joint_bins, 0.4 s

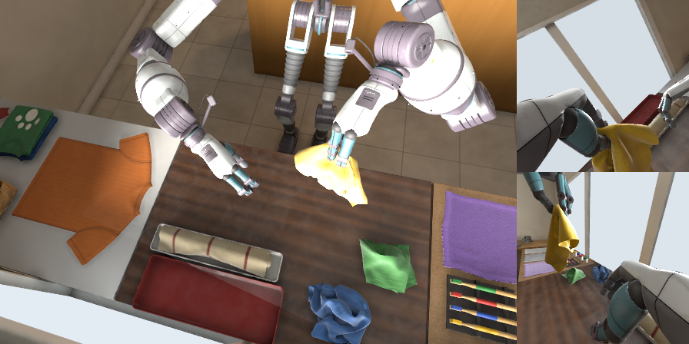R joints 74 45 -43 105 85 -57 11, 726 -73 979, -15 50 -85, 79 58 20, 60, tips 22 18 153, 30 98 155, 6 99 155. L joints 79 38 -25 125 43 -91 31, 722 155 1173, 33 -9 -94, -90 28 -34, 0, tips 22 -43 154, 32 -62 155, 5 -62 155. Torso joints 435. Base. Camera 1101 118 1812, -42 -17 -89, -26 96 -7

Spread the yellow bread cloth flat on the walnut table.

111 120 143 115 164 140 128 129 128 128 128 128 128 128 128 128 128 131 126 129 122 139 134 116 1 128 128 128 128 128 128 128 128 128 128 128 128 128
